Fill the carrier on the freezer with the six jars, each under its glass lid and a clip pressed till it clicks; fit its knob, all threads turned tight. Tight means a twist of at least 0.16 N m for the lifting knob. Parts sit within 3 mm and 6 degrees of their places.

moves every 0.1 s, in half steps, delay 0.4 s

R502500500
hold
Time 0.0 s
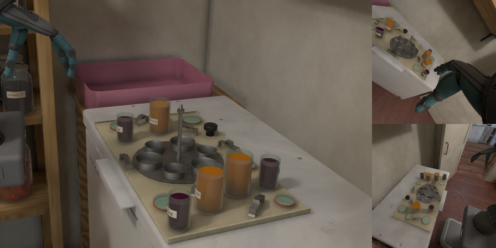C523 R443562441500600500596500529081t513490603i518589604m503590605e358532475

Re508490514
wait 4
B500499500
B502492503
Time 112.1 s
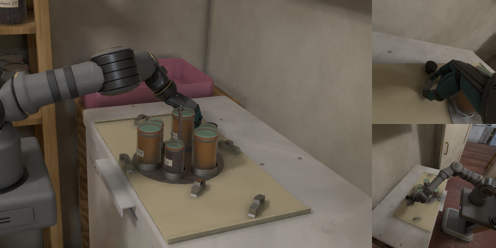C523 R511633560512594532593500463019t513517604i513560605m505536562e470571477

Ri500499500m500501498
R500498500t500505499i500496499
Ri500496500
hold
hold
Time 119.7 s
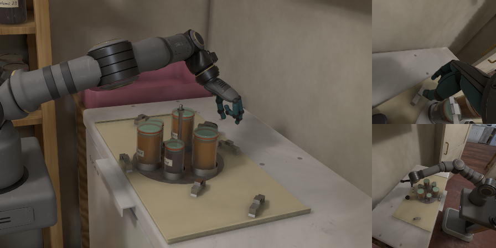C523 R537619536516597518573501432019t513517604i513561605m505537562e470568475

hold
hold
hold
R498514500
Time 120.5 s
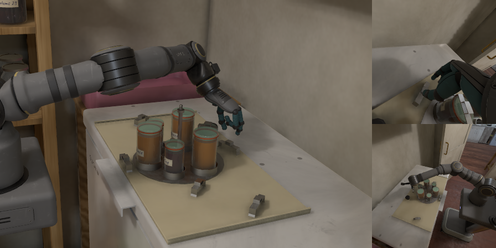C523 R538625535517597517571500429019t513517604i513561605m505537562e470571476

R498524498
R500512498
hold
hold
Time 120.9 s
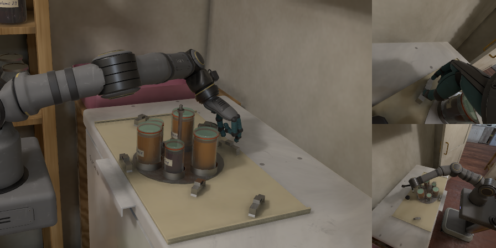C523 R537631536517597517571500429019t513517604i513561605m505537562e471573477

Rt500502500i500498500
Rt500505500i500496500
hold
Ri500496500
Rt500504500i500496500
Rt500504500i500496500
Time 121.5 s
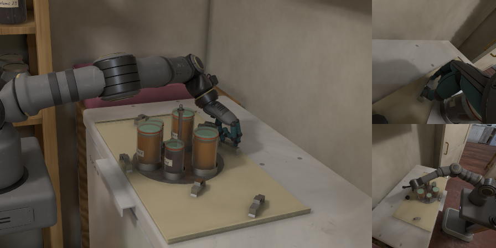C523 R537633536517597517571500429019t513517604i513561605m505537562e471575477

Ri500496500
Rt499504500i500496500
Rt499505500i499500500
Rt499505500
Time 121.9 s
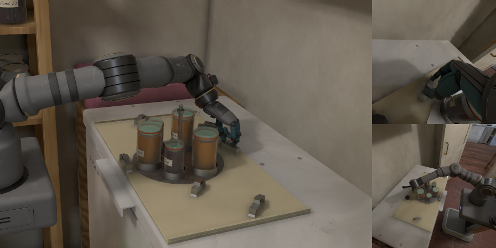C523 R537633536517597517571500429013t513521604i513556605m505537562e471575477

Rt500505500i500501500
R500496500t499506500
R500484498t500503499i501497499
R498466498t500506498i501492498m500500499
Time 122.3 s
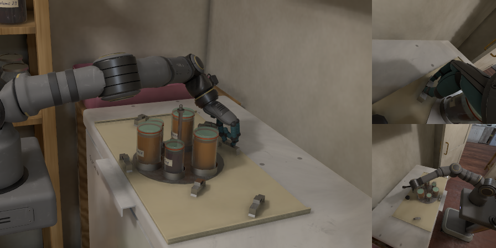C523 R537633536517597517571500429009t513524605i513554606m505537562e471575477

R490436498t501508497i501488497m500500497e496474488
R478408500500498500500t501506498i501493498e494462482
R458388500t501505499i501495499m500500497
R440380500500496500500m500500497
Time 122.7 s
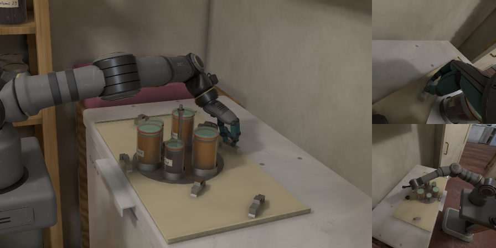C523 R537632536517597517571500429006t513527605i513555606m505537562e471574477

R420382501500496500500t501507498i501494499
R406392503500496500500t501508498i501493498m500500497
R394418505500496502500t501509497i501492497
R390446505500496502500t501509497i501490497m500500497
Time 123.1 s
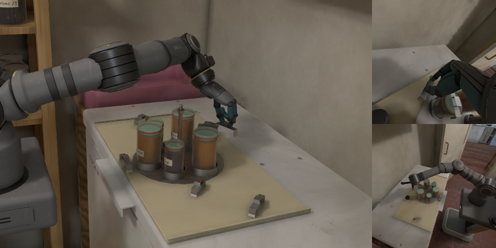C523 R533617536517597517571500430006t513527605i513554605m505537559e470569474

R404482505t501511497i501490497
R428510504i501489497m500500498
R458526500t501511497m500501498
R482530496t501509497i501491497
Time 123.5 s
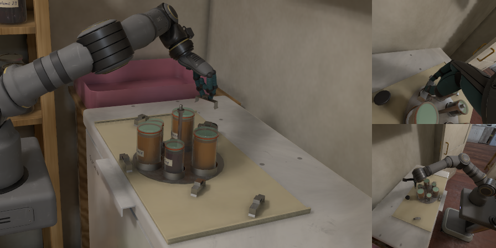C523 R518601537517597518573500432005t513527605i513553605m505537556e467558469

R496524494t501506498i501494498
R502516494t501505499i501496499m500500501
Rm500499502
hold
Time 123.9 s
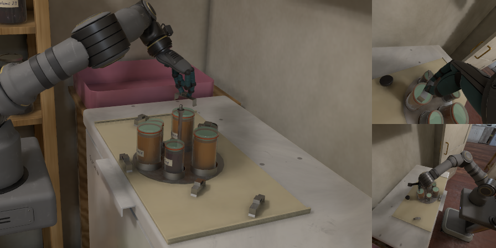C523 R506602537517597518574500432005t513528605i513553605m506537553e465554467

Rm500500502
hold
hold
R500508500
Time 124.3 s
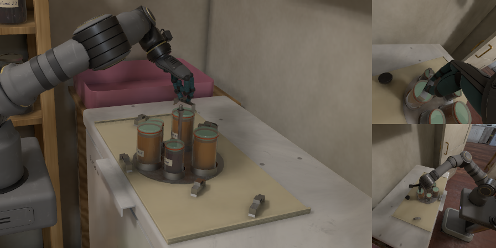C523 R506604537516597518574500432006t513527605i513554605m506537554e466555466

R498516500500498500500
R498526500
R498528498e508516498
R500526498
R500522498
R500520500
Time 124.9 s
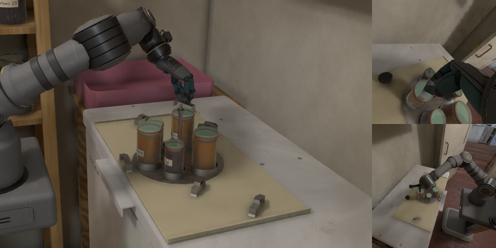C523 R506606537516597518574500432006t513527605i513554605m506537556e466555466

R500520500
R500520498
R502526498t500505498i500493498
R502528498t500506498i500492498
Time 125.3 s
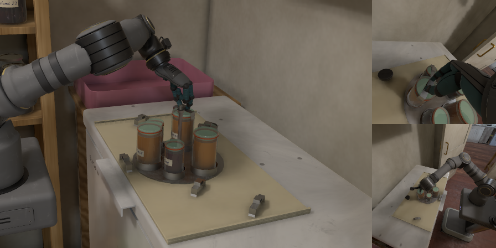C523 R506610536516597518574500433006t513527605i513554605m506537556e467557466

R502528500t499508498i500491498m500500499
R502528500t499509497i501490497m500500498
Rt499510497i501489497
R502520500t499511497m500500498
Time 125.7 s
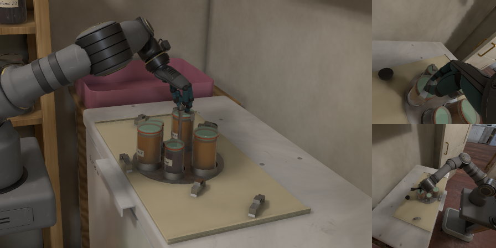C523 R505611537517597519574500433006t514528605i513554605m506537556e467558466

R502512500
R502506500
R502502498
R502502498
hold
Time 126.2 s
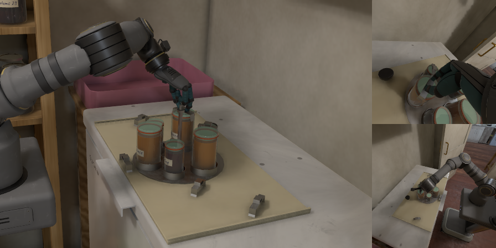C523 R505611537517597519574500433006t514528604i513554605m506538553e467558466

hold
Rt500505499i501494499
R500500498t501500500i500501500
Rt500499500
R500498498t500498500i500502500
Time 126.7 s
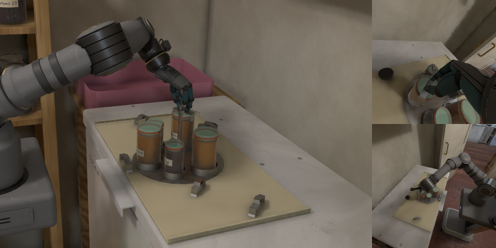C523 R506611537516597518574500433006t514528605i513554605m506537553e467558466

Rt500498500i500502500
R502494500t500497500i500503500
R502482500500494500500t499492500i500506500m500499503
R500470502498488502500i500504500m500500505
R494460508496474502500m500500505
R488456516496464502500m500500505
R480466528496456504500m500500505
R474478534494454504500e500498492
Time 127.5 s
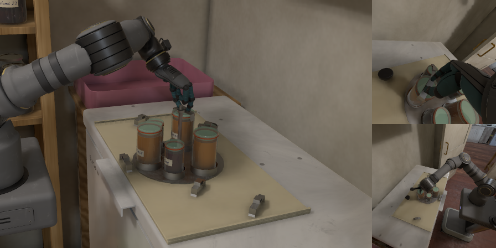C523 R506610537516597518575500433012t514524605i513558605m506537553e467557466

R470496540494452504500
R470506542494452502500
R470514542494452502500
R470516542494452502500
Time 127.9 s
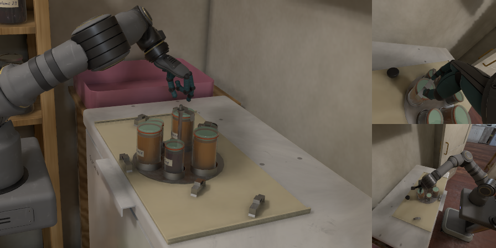C523 R504604539512598518585500447018t513518605i513561605m506537560e465554464

R470518540494452502500
R472518540494452502500
R470520540494452500500
R470520540494454500500e508518508
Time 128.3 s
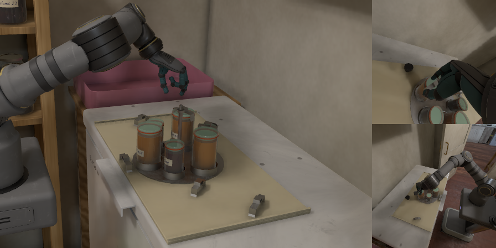C523 R499604546505598517596500472018t513518605i513561605m506537562e466555464

R470520540494454500500e508520510
R470518540494452500500e508520512
R470518542494452498500e506516512
R470518540494452498500e506516514
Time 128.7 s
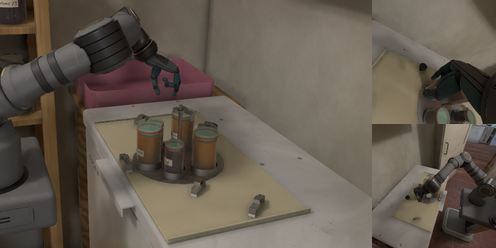C523 R493607553500599514600500500018t513518605i513561605m506537562e467556465

R468520540494452498500e506516516
R468518540494452498500e506516516
R468520540494452496500e506518516
R468520540494454496500e504516518
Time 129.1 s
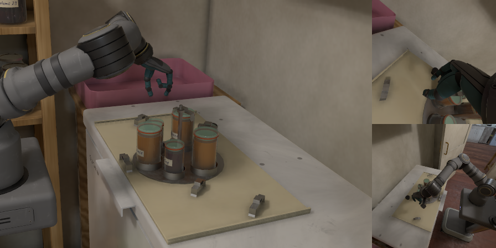C523 R488610559498600509596500527018t513518605i513561605m506537562e468559467

R466524538496454496500e500508518
R466526536496454496500e496498518
R470534532496458496500
R476538528496464496500
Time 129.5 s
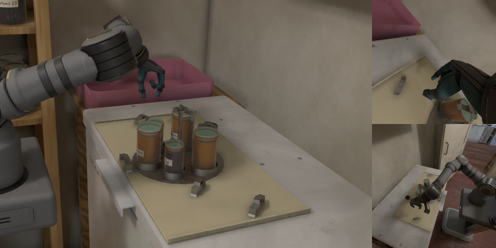C523 R483614566497600504586500552018t513518605i513561605m506537562e469562470

R488538518498476498500
R498532510
R504522504
R506514502
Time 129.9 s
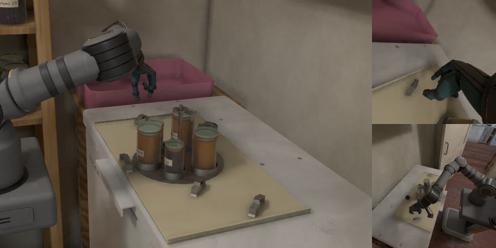C523 R477618572499600501569500572018t513518605i513561605m506537562e468563473

hold
hold
hold
hold
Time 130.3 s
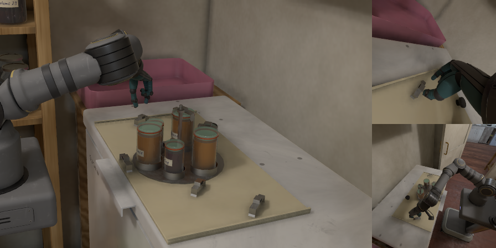C523 R476624575500600500561500579018t513518605i513561605m506537562e469565475

R500512498
R500526498e498498504
R502540498e496494508
R502542500e496494510
R502534498
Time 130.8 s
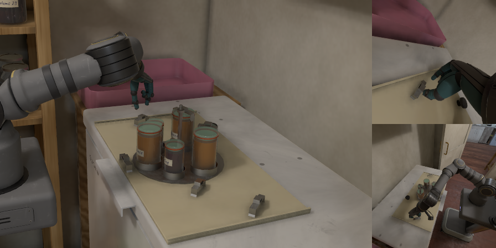C523 R476625575500600500561500579018t513518605i513561605m506537562e469566475

R502524498
R500512498
hold
hold
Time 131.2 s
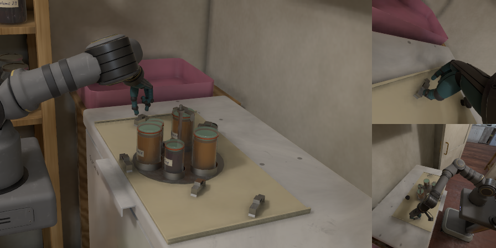C523 R476630575500600500561500579018t513518605i513561605m506537562e469565476

Rt500503500i500497500
Rt500505500i500495500
R500498500
Rt500505500i500494500
Rt500505500i500494500
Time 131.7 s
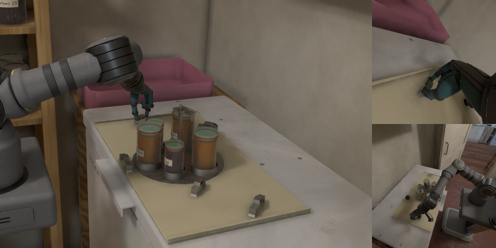C523 R476633575500600500561500579018t513518605i513561605m506537562e469566477

Rt500504500i501494500
R502500498t500505500i501494500
Rt500500499i501493500
Rt500504499i500495499
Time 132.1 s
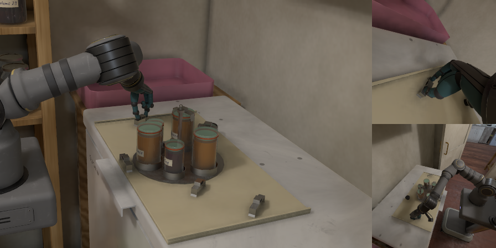C523 R476633575500600500561500579011t513523605i513556606m506537562e469566477

Rt500508498i501492497m500500499
Rt501513496i502489495m500500497
R500498498i502490496
R500486498t501513496i502489496m500500497
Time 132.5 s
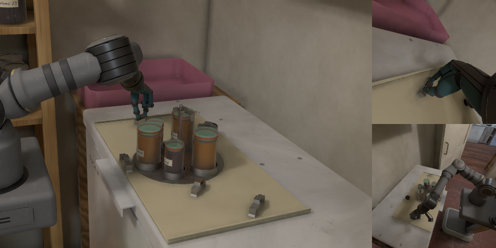C523 R476633575500600500561500579008t513524605i513552607m506537562e469566477

R502468494m500500497
R504444482500498500500
R510424464500494500500
R516420436500492502500m500500497
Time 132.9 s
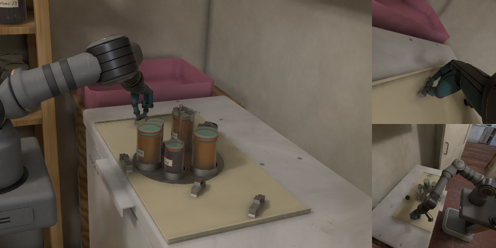C523 R476633575500600500561500579006t513526604i513551605m506537559e469566477

R525422408500492502500
R529432388500492502500e491474380
R531440378500490500500m500500498e485486372
R531446374500490500500e477496370
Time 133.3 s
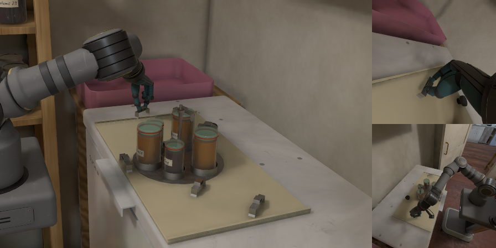C523 R477624572500600500560500580006t513526604i513551605m506537557e468562473

R531448374500490500500e469504374
R527454378498492502500e465510384
R523462388498492502500e465518398
R517484412498494502500e468516422
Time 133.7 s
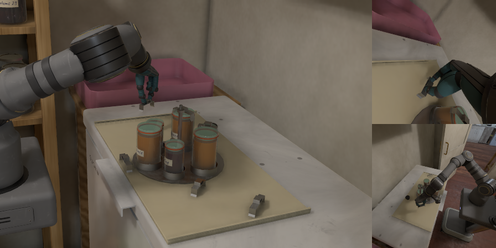C523 R482613554500600501556499583006t513526604i513551605m506537554e467557455

R514502438e472506446
R510518466500498500500e482498474
R510522486e488488492
R508520498
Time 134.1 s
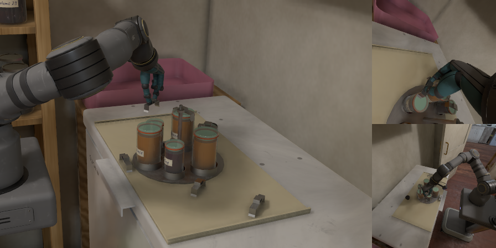C523 R486606535500600500552500586006t513526604i513551605m506537553e461558435

R506514502
hold
R502502500
hold
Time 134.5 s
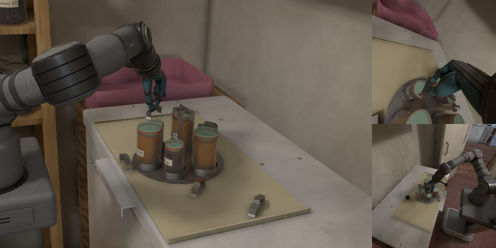C523 R488608529500600500551500586006t513526604i513551605m506537553e458559428

hold
R502510500t502512497m500501499
R502518500
R500526500
R500528500
R500526500
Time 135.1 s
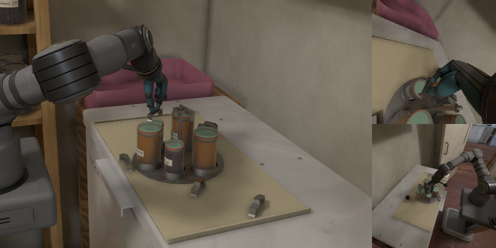C523 R488609529500600500551500586006t513526604i513551605m506537553e458558429

R500524500
R502520500
R500520500
R500522500
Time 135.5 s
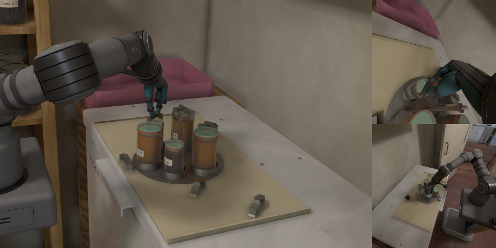C523 R488613529500600500551500586006t514526605i513551605m506538552e458558429

R502526500
R502528500
R502530500
hold
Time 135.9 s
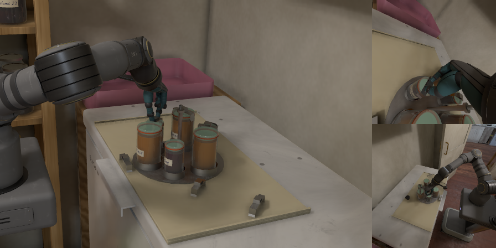C523 R488616529500600501551499586006t514526605i513551605m506538552e459559430

hold
R502522500
R502514500
R502508500
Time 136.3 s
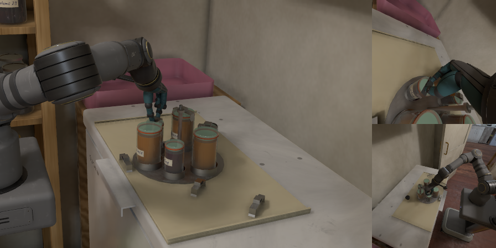C523 R488616529500600501551499586006t513526604i513551605m506538552e459559430

R500504500
hold
hold
hold
R500504500t500509498i501491498
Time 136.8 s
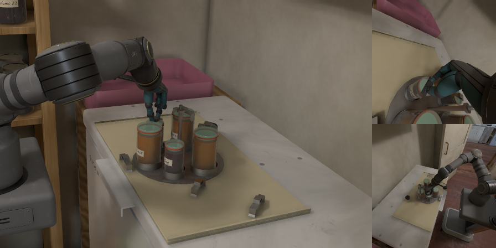C523 R488616529500600500551500586006t513526604i513551605m506538552e459559430

R500502500t500503499i500497499
Rt500499500i500501500
R502500500t500498500e504508498
Rt500498500i500502500
R502496500t500497500i500503500
R502484498t500494500i500506500m500499502
R502466498t500493500i500508500m500499505
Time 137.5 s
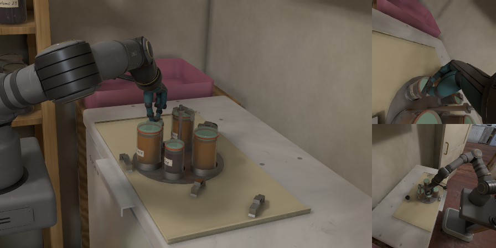C523 R488616529500600500551500586008t513525604i513552605m506538552e458558430

R506438494500498500500t500495500i500506500m500498506
R512416486m500499506
R526408472m499500505e488500484
R540414454500498502500m499500504
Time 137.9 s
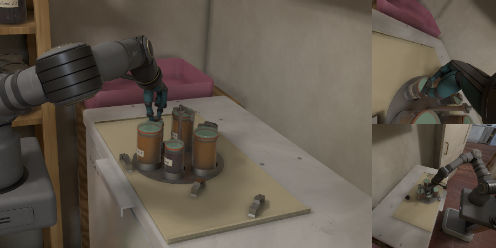C523 R488615529500600500551500586014t513521605i513557605m506538553e459559429

R560440434
R575468416500496500500e480512466
R585498407e476506466
R591518401e478506470
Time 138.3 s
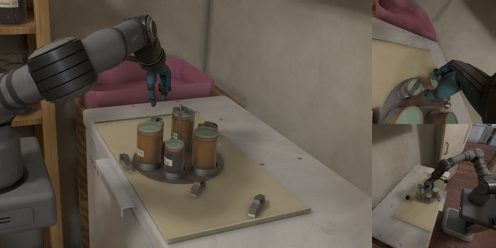C523 R491602527500600500550500587019t513517605i513561605m505536560e457557428

R593528401498498500500e484510476
R593534399498498500500e490514482
R593536399e494508490
R593536399500498500500e502516494
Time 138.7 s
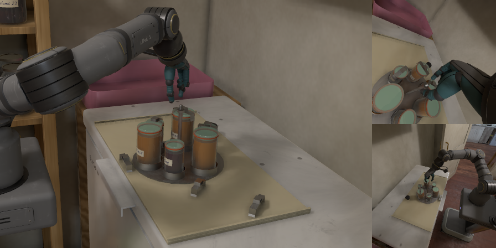C523 R503596513500600501548500588019t513517605i513561605m505536562e454560422

R593534399500498500500e508514500
R591534399500496500500e516516508
R591538399e522518514
R589542401e528518522
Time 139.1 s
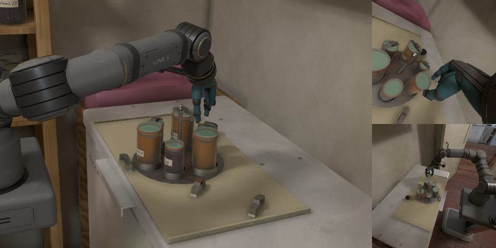C523 R518602497499600500547500588019t513517605i513561605m505536562e452562419

R581552407498498498500e530522524
R571560414e532526526
R550566436498498498500e526528520
R532566458e520524514
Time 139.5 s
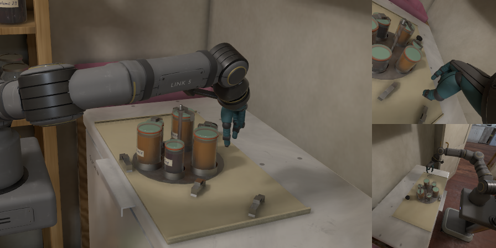C523 R533608480499600501545500589019t513517605i513561605m505536562e454564420

R518554482e512514510
R510540494e508506508
R508524502e506500510
R506514504500500500500e506498510
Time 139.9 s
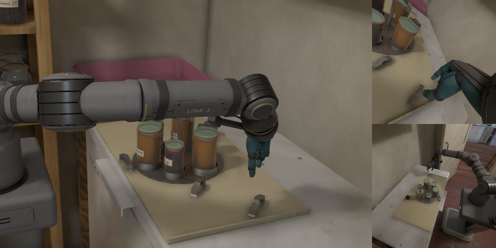C523 R544618466499600500544500590019t513517605i513561605m505536562e459569424

hold
hold
hold
hold
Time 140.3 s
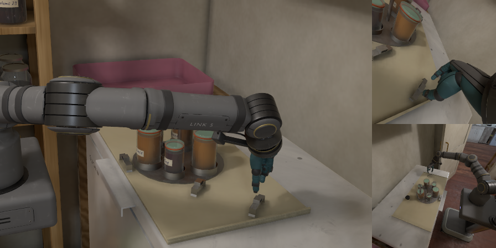C523 R546625465500600500544500590019t513517605i513561605m505536562e461571426

hold
hold
R500500502
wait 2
R500514502
R498528500
R498540500e502508500
R498542500e502504502
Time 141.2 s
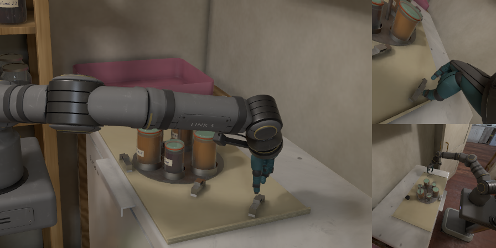C523 R547625466500600500544500590019t513517605i513561605m505536562e461571426

R500534500
R500524500
hold
hold
